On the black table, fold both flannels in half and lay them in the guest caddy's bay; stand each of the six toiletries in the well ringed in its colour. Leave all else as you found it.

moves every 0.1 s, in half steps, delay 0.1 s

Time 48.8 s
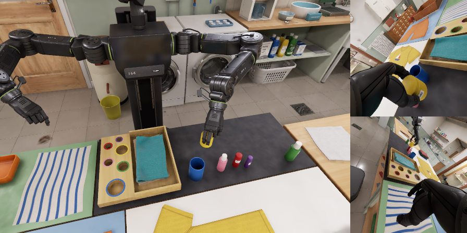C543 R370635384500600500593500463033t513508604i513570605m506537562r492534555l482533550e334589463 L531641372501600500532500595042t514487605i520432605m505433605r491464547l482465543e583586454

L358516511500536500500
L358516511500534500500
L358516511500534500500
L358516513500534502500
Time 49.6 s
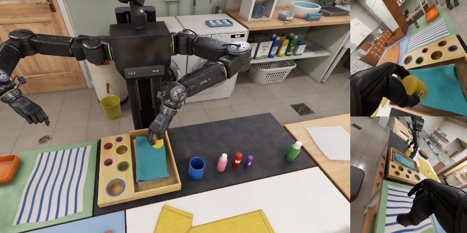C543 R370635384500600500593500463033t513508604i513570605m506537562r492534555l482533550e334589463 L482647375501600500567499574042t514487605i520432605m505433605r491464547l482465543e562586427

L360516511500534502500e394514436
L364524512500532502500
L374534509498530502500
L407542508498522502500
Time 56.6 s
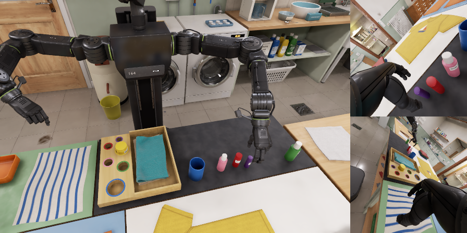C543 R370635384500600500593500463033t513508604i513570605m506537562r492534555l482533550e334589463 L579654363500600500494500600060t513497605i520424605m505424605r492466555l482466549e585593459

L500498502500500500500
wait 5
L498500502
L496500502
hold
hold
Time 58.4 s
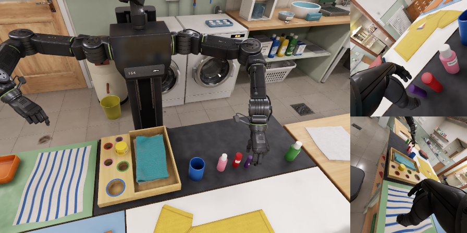C543 R370635384500600500593500463033t513508604i513570605m506537562r492534555l482533550e334589463 L579662363500600500494500600044t512490605i520435605m505433605r492466556l482467550e585595457

Lt500496500i500505500m500505500
Lt500496500i500504500m500505500
Lt500496500i500504500m500505500
Lt500496500i500504500m500505500
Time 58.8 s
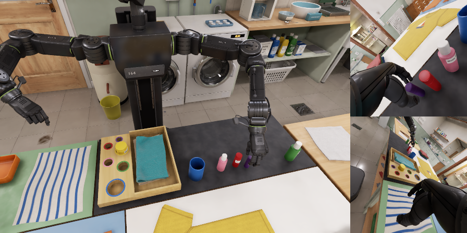C543 R370635384500600500593500463033t513508604i513570605m506537562r492534555l482533550e334589463 L579663363500600500494500600034t512486605i520440605m505439605r492466556l482467550e584595457

Lt500495500i500504500m500505500
Lt500495500i500504500m500505500
Lt500495500i500504500m500505500
Lt500495500i500504500m500505500
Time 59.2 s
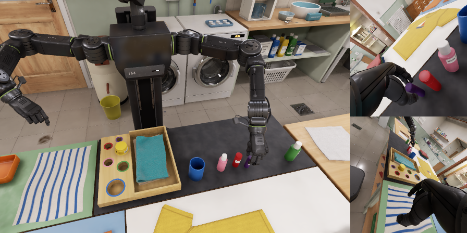C543 R370635384500600500593500463033t513508604i513570605m506537562r492534555l482533550e334589463 L579663363500600500494500600023t512480605i520445605m505445605r492466556l482467550e584595457

Lt500495500i500504500m500505500
Lt500495500i500504500m500505500
Lt500495500i500504500m500506500
Lt500500499i500505500m500500499
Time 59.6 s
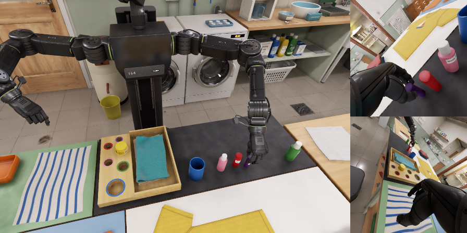C543 R370635384500600500593500463033t513508604i513570605m506537562r492534555l482533550e334589463 L579663363500600500494500600015t513477605i520449605m505449606r492466556l482467550e584595457

Lt500500499i500503500m500500499
Lt501491498i499501499m500505498
Lt501484496i499503498m500508497r500500497l500500498
hold
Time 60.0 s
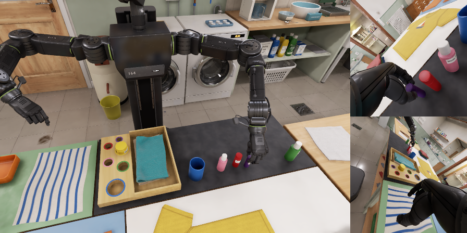C543 R370635384500600500593500463033t513508604i513570605m506537562r492534555l482533550e334589463 L579663363500600500494500600014t513477605i520450605m506450606r492466555l482467550e584595457

Lt501487497i499505499l501500498
L502490502m499507497r500500498l501500498
L502478502r500500498
L500456502i499505498r500500498l500500498
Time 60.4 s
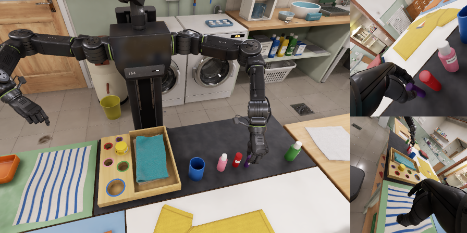C543 R370635384500600500593500463033t513508604i513570605m506537562r492534555l482533550e334589463 L579662363500600500494500600013t513476605i520450606m506450606r492466552l483467547e584595457

L500442504
L500444504r500500498l500500498
L500456502
L500474502
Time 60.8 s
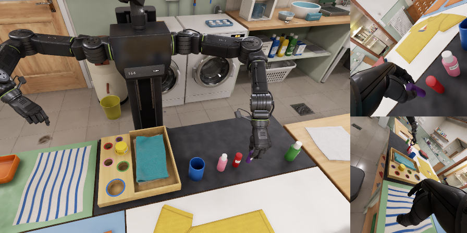C543 R370635384500600500593500463033t513508604i513570605m506537562r492534555l482533550e334589463 L579653363500600500494500600013t513475605i520450605m505450606r492466550l482467545e585592459

Lr500499498l500499499
L500496502
hold
hold
L498484502
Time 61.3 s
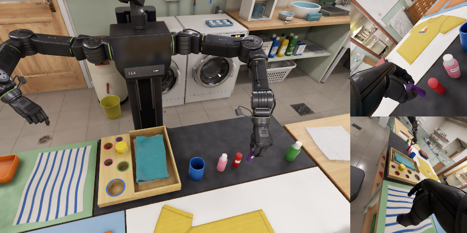C543 R370635384500600500593500463033t513508604i513570605m506537562r492534555l482533550e334589463 L579652363500600500494500600013t513475605i520450605m505450606r492465548l482466544e585592459

L492466503500502500500
L473436507500506500500
L448418513500514500500
L417420519500522500500e501470512
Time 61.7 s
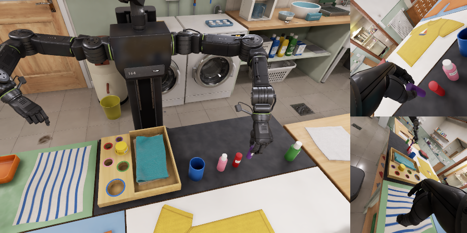C543 R370635384500600500593500463033t513508604i513570605m506537562r492534555l482533550e334589463 L575643364500600500497500600013t513475605i520450605m505450606r492465548l482466544e586589461

L393438525500528500500t500486496m499508496r500499499l500499499e498474502
L374460529500532502500t501485496i499506498m499509496e496478498
L366476530502534502500t501484495i498507498m499510496e493484487
L364492530502536502500r499499499e492488481
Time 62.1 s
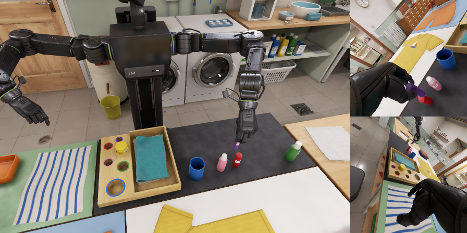C543 R370635384500600500593500463033t513508604i513570605m506537562r492534555l482533550e334589463 L558635367500600500512500599012t513475605i520450605m505450605r492465547l482465543e585586461

L364502530502536502500t501484495e489492473
L364508530500536502500i499507497e485492466
L364510532500536502500
L364510532500536502500
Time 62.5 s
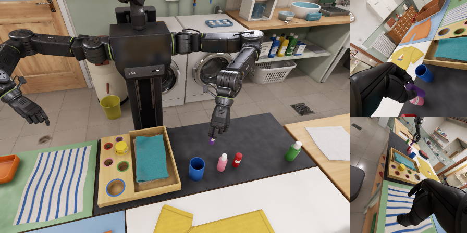C543 R370635384500600500593500463033t513508604i513570605m506537562r492534555l482533550e334589463 L533635372500600500534500594012t513475605i520450605m504451606r491464547l482465543e583584456

L364512532500536502500
L364512530500534502500
L366512530500534502500e459490433
L366512530502534502500e451488428
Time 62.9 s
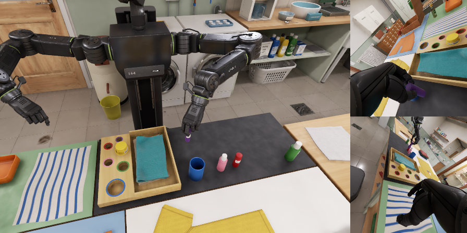C543 R370635384500600500593500463033t513508604i513570605m506537562r492534555l482533550e334589463 L512637376500600500551500586012t513475605i520450605m504451606r491464547l482465543e580583449

L366510532500536502500
L366510532500536502500
L366510532500536502500
L366510532500534502500e423498425
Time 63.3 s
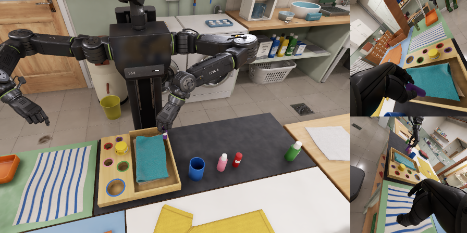C543 R370635384500600500593500463033t513508604i513570605m506537562r492534555l482533550e334589463 L489639381500600500567500574012t513475605i520450605m504451606r491464547l482465543e571582437

L366510530500534502500t500484495
L366510530500534502500
L366510530500536502500
L368512532500536502500e396512439
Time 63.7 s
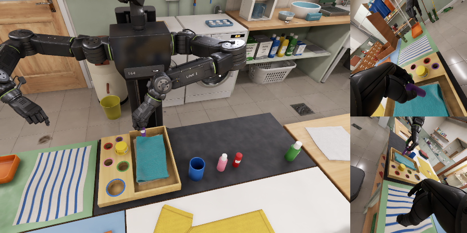C543 R370635384500600500593500463033t513508604i513570605m506537562r492534555l482533550e334589463 L463641387500600501583500557012t512475605i520451605m504451606r491464547l482465543e553582421

L370516530500534502500e397510447
L385534526500530502500
L405552522500524502500
L440560514498516502500
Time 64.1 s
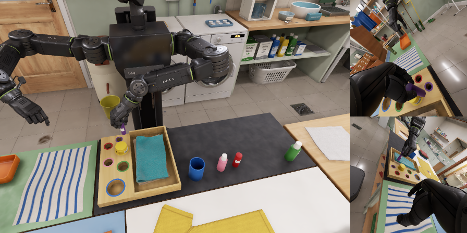C543 R370635384500600500593500463033t513508604i513570605m506537562r492534555l482533550e334589463 L442647391500600501592500540012t512475605i520451605m504451606r491464547l482465543e536585413

L471554509
L494534503
L502516502t499486496i499505498
L502504502500500500500t499489497i499504499m501508496
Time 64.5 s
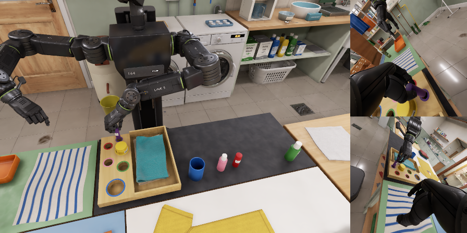C543 R370635384500600500593500463033t513508604i513570605m506537562r492534555l482533550e334589463 L438654392499600501593501537012t512475605i520451605m504451606r491464547l482465543e532590411

hold
hold
L504500500t500488497
L504502500
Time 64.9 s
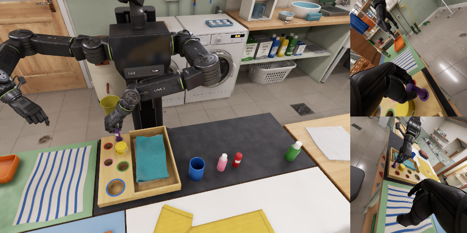C543 R370635384500600500593500463033t513508604i513570605m506537562r492534555l482533550e334589463 L438654392499600501593500537013t512476605i520451605m506450606r491464547l482465543e532590411

L504508500
L504512502t500486496
L502516502t501486496
L502518502
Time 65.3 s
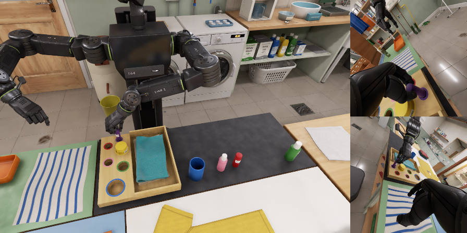C543 R370635384500600500593500463033t513508604i513570605m506537562r492534555l482533550e334589463 L439656392499600501593500537013t512476605i520451605m506450606r491464547l482465543e532592411

L502522502t501485496m499509496
L502524502i499505498m499509495
L502520502
L502514502m499510495
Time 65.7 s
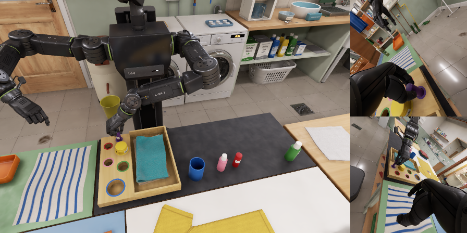C543 R370635384500600500593500463033t513508604i513570605m506537562r492534555l482533550e334589463 L439659392499600501593500537013t512476605i520451605m506450605r491464547l482465543e532594411

hold
hold
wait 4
Lt502485496
hold
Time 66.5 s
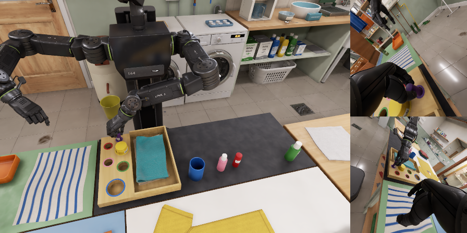C543 R370635384500600500593500463033t513508604i513570605m506537562r492534555l482533550e334589463 L439661392499600501593500537013t512476605i520451605m506450605r491464547l482465543e532595411

hold
L502498504t501492498i500502499m499505498
Lt499500500i500501500m500501500
L502496502t499501500i500499500m500499500
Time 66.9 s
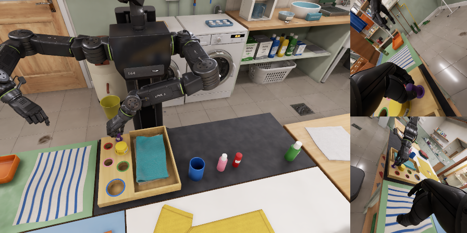C543 R370635384500600500593500463033t513508604i513570605m506537562r492534555l482533550e334589463 L439661392499600501593500537013t512476605i520451605m506450605r491464547l482465543e532595411

L502494502t499502500i500498500m500498500
L502480502t500502500i500497500m500497500
L508464503t500502500i500497500m500497500e506472503
L530446497500492500500t501506499i500492500m500491499r500501503l500501503
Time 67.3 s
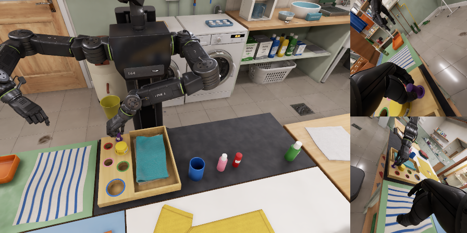C543 R370635384500600500593500463033t513508604i513570605m506537562r492534555l482533550e334589463 L439660392499600501593500537018t512479605i520448605m505448606r491464547l482465543e532595411

L562440488500484500500t501510499i500487500m500486499
L596454482500474500500t501514499i500483500m500483500r500501506l501502505
L621472477500470500500i500486500m500487500r500501504
L635488474500466500500t500506500r500500503l500500502e605486553
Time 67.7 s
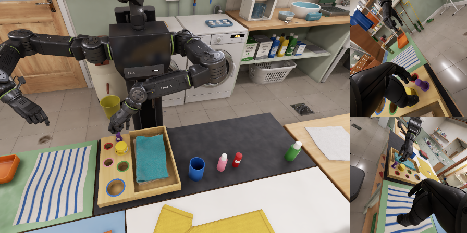C543 R370635384500600500593500463033t513508604i513570605m506537562r492534555l482533550e334589463 L447651390499600500590501544040t513488604i520436605m506434605r491465550l482466546e540588414

L640494473500464500500r500500502l500500501e600490559
L640496473500464498500l500500501e596490564
L640496473500464498500e589498568
L642498473500464498500r500500501l501500501e581498571
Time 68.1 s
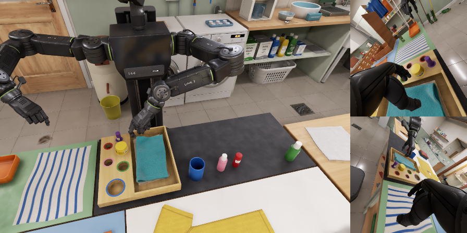C543 R370635384500600500593500463033t513508604i513570605m506537562r492534555l482533550e334589463 L473649384499600500577501563054t512494604i520427605m506427605r491466554l482467549e562586426

L642498473500464498500l501500501
L640496473500464498500
L640496473500464498500r500501501l500500501
L640496473500464498500
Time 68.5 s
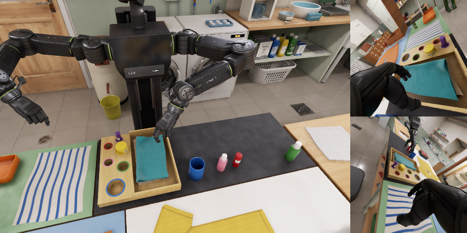C543 R370635384500600500593500463033t513508604i513570605m506537562r492534555l482533550e334589463 L494649380499600500564501576054t512494604i520427605m506427605r491466555l482467550e572586436

L640496473500464498500e545504567
L640496473500464500500e538502562
L640496473500464500500e530502556
L640496473500464500500e527502553
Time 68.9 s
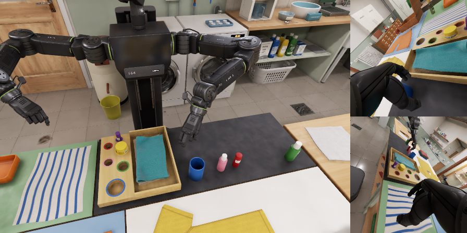C543 R370635384500600500593500463033t513508604i513570605m506537562r492534555l482533550e334589463 L518648375499600500547500588054t512494604i520427605m506427605r491466556l482467550e580587448

L640496473500464498500e520506542
L640494473500464498500e515504534
L638496472500464498500e511502527
L635504474498466498500
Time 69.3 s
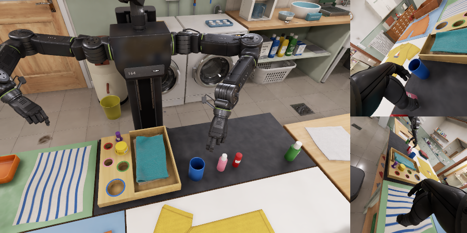C543 R370635384500600500593500463033t513508604i513570605m506537562r492534555l482533550e334589463 L541648370499600500527500596054t512494604i520427605m506427605r491466556l482467550e584588457

L627516475498468498500
L601522481498474498500
L570524485500482498500
L537516494500490498500
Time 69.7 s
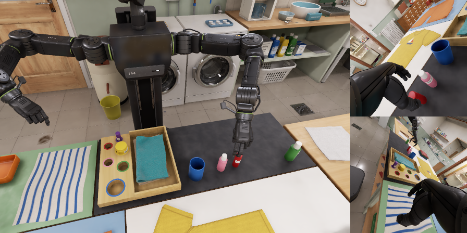C543 R370635384500600500593500463033t513508604i513570605m506537562r492534555l482533550e334589463 L565650365499600500507500600054t512494604i520427605m506427605r491466556l482467550e585590459

L516508498
hold
hold
hold
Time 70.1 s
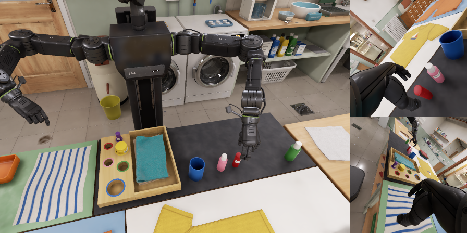C543 R370635384500600500593500463033t513508604i513570605m506537562r492534555l482533550e334589463 L568652365500600500504500600054t512494604i520427605m506427605r491466556l482467550e585591459

hold
hold
L498500502
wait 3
L500508502t500497500i500504500m500503500
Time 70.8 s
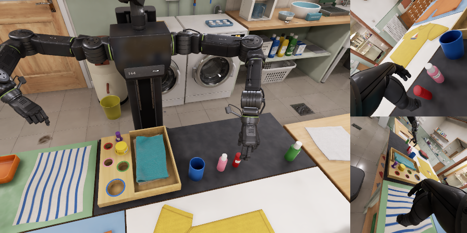C543 R370635384500600500593500463033t513508604i513570605m506537562r492534555l482533550e334589463 L568652365500600500504500600054t512494604i520427605m506427605r491466556l482467550e585591459

L500518502t500494500i500506500m500505500
L498532502
L498540500t500495500i500505500m500505500
L498540500t500496500i500505500m500505500
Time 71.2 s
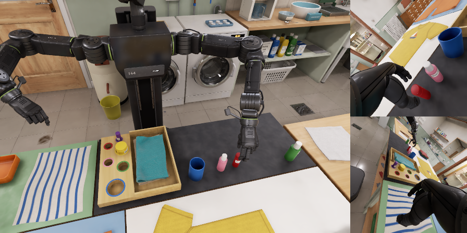C543 R370635384500600500593500463033t513508604i513570605m506537562r492534555l482533550e334589463 L567656364500600500504500600044t513489604i520433605m506432605r491466556l482467550e585592458

L500532502t500496500i500505500m500505500
L500520502t500496500i500505500m500505500
Lt500496500i500505500m500505500
Lt500496500i500504500m500505500
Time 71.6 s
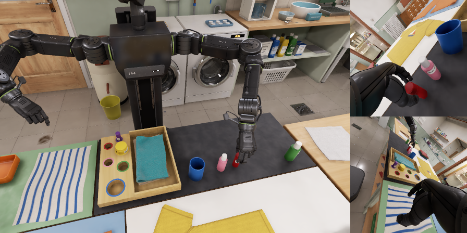C543 R370635384500600500593500463033t513508604i513570605m506537562r492534555l482533550e334589463 L567661364500600500504500600032t513484604i520440605m506439605r491466556l482467550e585594457

Lt500496500i500504500m500505500
Lt500496500i500504500m500505500
Lt500496500i500504500m500505500
Lt500496500i500504500m500505500
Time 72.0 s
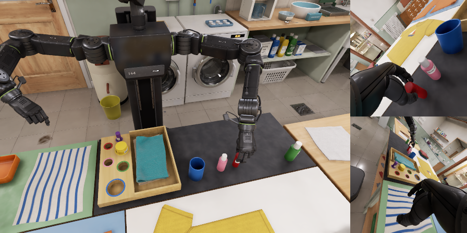C543 R370635384500600500593500463033t513508604i513570605m506537562r492534555l482533550e334589463 L567661364500600500504500600024t513480604i520444605m506444605r491466556l482467550e585594457

Lt500501500i500505500m499500500
Li500505500m500499500
Lt500495499i499501500m500502499
Lt501487497i499502499m500505498r500499498l500500498
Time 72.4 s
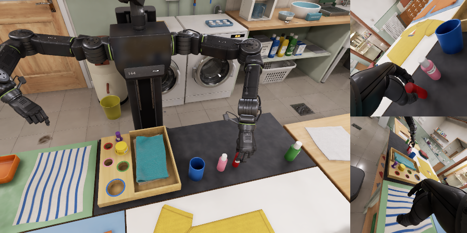C543 R370635384500600500593500463033t513508604i513570605m506537562r492534555l482533550e334589463 L567661364500600500504500600022t513481605i520448606m505445605r491466556l482467550e585594457

Li499501499r500500497l501500498
Li499504498m500505498
L500496502i499505498m500506498r500500498l501499498
L500488502r500500498l501500498
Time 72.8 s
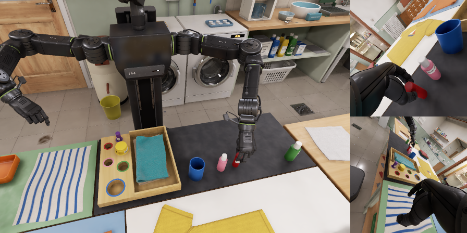C543 R370635384500600500593500463033t513508604i513570605m506537562r492534555l482533550e334589463 L567661364500600500504500600020t513478604i520446605m505445605r491466553l482467548e585594457

L500476502t500489498r500500498
L502458502r500500498l500500498e501480506
L502444504m500506498r500500498l500500498
L500444504t501488497i500505499r500500498
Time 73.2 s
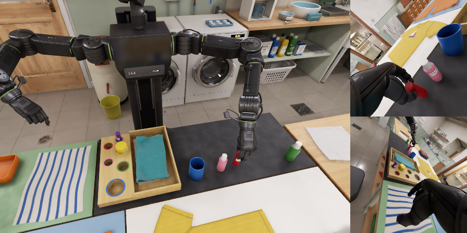C543 R370635384500600500593500463033t513508604i513570605m506537562r492534555l482533550e334589463 L567657364500600500504500600019t513478605i520447605m505446605r492466551l482467546e585593458

L500456502m500507498r500499498l500500498
L500474500r500499498
Lt501487496i499506498l500499499
L500496502r500499499
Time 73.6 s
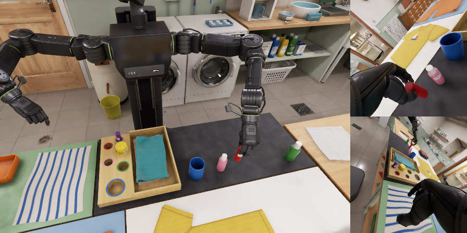C543 R370635384500600500593500463033t513508604i513570605m506537562r492534555l482533550e334589463 L567650364500600500504500600019t513478604i520447605m506445605r492466548l482467544e585590459

Lm499508497
Lr500499499l500499499
L500496502t501486496
L494484503r500499499
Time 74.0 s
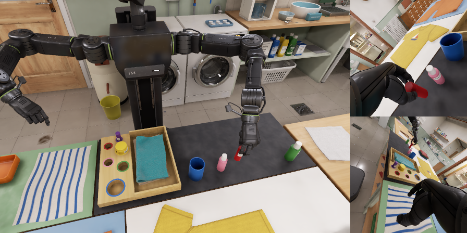C543 R370635384500600500593500463033t513508604i513570605m506537562r492534555l482533550e334589463 L567650364500600500504500600019t513478604i520447605m505446605r492465547l482465543e585590459

L486466502500502500500i499506498
L471434505498506500500
L455412507498512500500
L426414512500518500500e494466497
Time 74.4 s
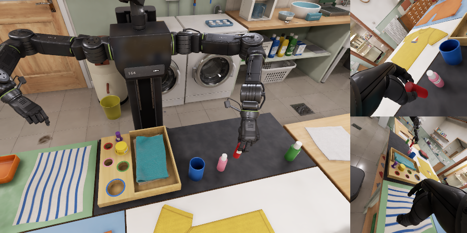C543 R370635384500600500593500463033t513508604i513570605m506537562r492534555l482533550e334589463 L564643365500600500506500600019t513478604i520447605m505446605r492464547l482465543e585589459

L400432515500524500500e491468489
L379462519500528500500e486474476
L369484520500530500500
L365498520502530500500
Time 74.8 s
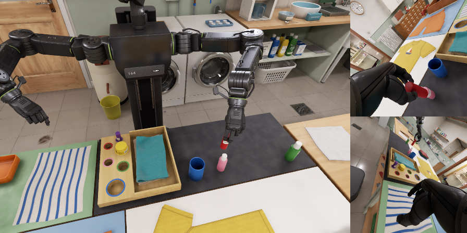C543 R370635384500600500593500463033t513508604i513570605m506537562r492534555l482533550e334589463 L545632367501600499522501598019t513478604i520447605m505446605r492464547l482465543e583583457

L363504520502532500500
L363506520500532500500e471488447
L363506522500532500500e466488442
L365506522500532500500e460484439
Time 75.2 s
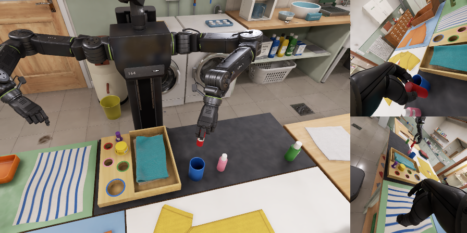C543 R370635384500600500593500463033t513508604i513570605m506537562r492534555l482533550e334589463 L524633370502600500537500593019t513478604i520447605m505446605r492464547l482465543e580581451

L365504522500532502500e453486435
L365504520500532502500
L363504520500532502500
L365506520500530500500
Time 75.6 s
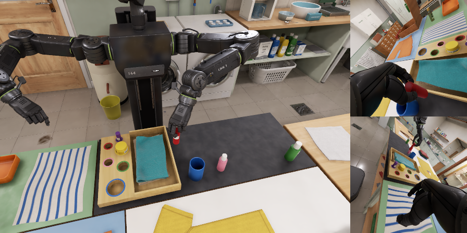C543 R370635384500600500593500463033t513508604i513570605m506537562r492534555l482533550e334589463 L498634373502600500556499583019t513478604i520447605m505446605r492464547l482465543e570578437

L365506520500530500500e427494430
L365506522498530500500e419494431
L365504522500532502500e414496435
L365504522500532502500m500509496e410500438
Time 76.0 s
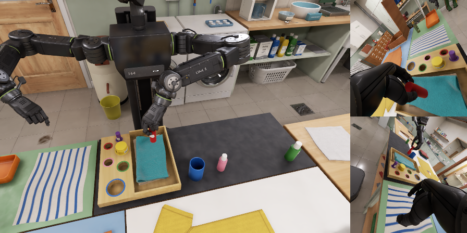C543 R370635384500600500593500463033t513508604i513570605m506537562r492534555l482533550e334589463 L474636376502600499570499572019t513478604i520447605m505446605r492464547l482465543e557577425

L365504520500532502500e402504441
L365504520498532500500
L365504520498532500500
L367512520498530500500
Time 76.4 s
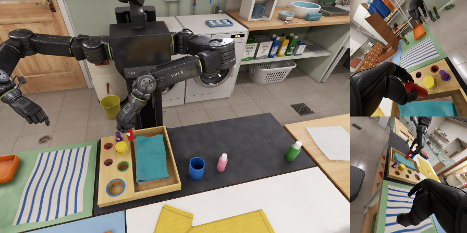C543 R370635384500600500593500463033t513508604i513570605m506537562r492534555l482533550e334589463 L454636379502600499581499559019t513478604i520447605m505446605r492464547l482465543e544578417

L373524519500528502500e391526464
L392548517500524502500
L418570513500520502500e424560478
L453574509e457574485
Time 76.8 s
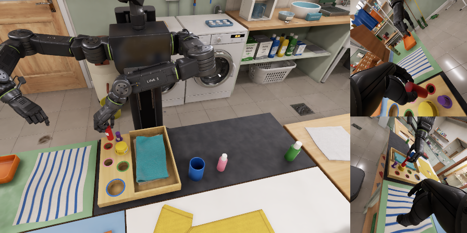C543 R370635384500600500593500463033t513508604i513570605m506537562r492534555l482533550e334589463 L433642382502600499589498545019t513478604i520447605m505446605r492464547l482465543e526581411

L479562504498506502500e481578490
Re500500498 L496536502e498552496
L502516502
hold
